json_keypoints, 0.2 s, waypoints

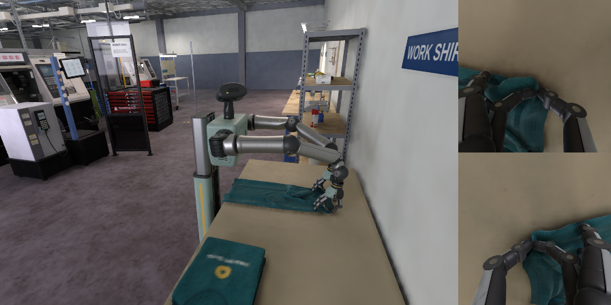R 658 -125 18, -11 0 -99, -99 3 11, 0, tips 0 -12 143, 23 78 145, 0 4 141, -23 81 144. L 654 80 17, -12 0 -99, 99 -2 -12, 0, tips 0 13 143, 23 -78 145, 0 -5 141, -23 -80 145. Base. Camera 469 -1366 822, -27 89 -36, 96 28 -3
{"right": {"points": [671.4, -125.1, 136.9, 668.1, -125.4, 16.5, 648.2, -124.8, 18.8], "thumb": [0.0, -12.5, 143.1], "index": [23.0, 78.1, 145.3], "middle": [0.0, 3.9, 141.1], "ring": [-23.0, 81.4, 144.3]}, "left": {"points": [668.6, 80.5, 136.5, 664.3, 79.8, 16.2, 644.4, 80.3, 18.6], "thumb": [0.0, 12.6, 142.7], "index": [23.0, -77.9, 144.8], "middle": [0.0, -4.9, 140.9], "ring": [-23.0, -79.6, 144.6]}, "base": [0.0, 0.0, 0.000]}

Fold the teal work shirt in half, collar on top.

{"right": {"points": [670.0, -124.9, 141.7, 665.9, -125.2, 21.3, 646.0, -124.6, 23.7], "thumb": [0.0, 14.3, 128.0], "middle": [0.0, -27.1, 120.0], "ring": [-23.0, 81.8, 143.8]}, "left": {"points": [668.0, 80.5, 140.8, 663.1, 79.9, 20.5, 643.2, 80.4, 23.0], "thumb": [0.0, -13.0, 127.8], "index": [23.0, -78.1, 144.7], "middle": [0.0, 25.0, 121.1], "ring": [-23.0, -78.9, 145.1]}, "base": [0.1, 0.0, 0.000]}
